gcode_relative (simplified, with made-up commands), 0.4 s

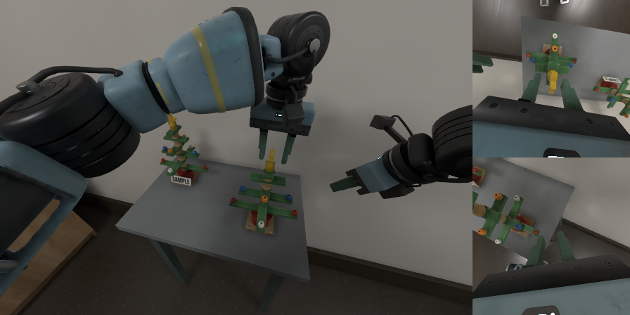R 464 -254 1015, 46 20 -87, 39 -92 0, 26. L 497 -87 1077, -1 1 -100, 33 94 0, 41. Base. Head 0 38. Camera 209 -1 1298, 79 0 -62, 0 -100 0

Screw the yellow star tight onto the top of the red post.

T2 G91 G1 X-1.1 Y1.9 Z12.1
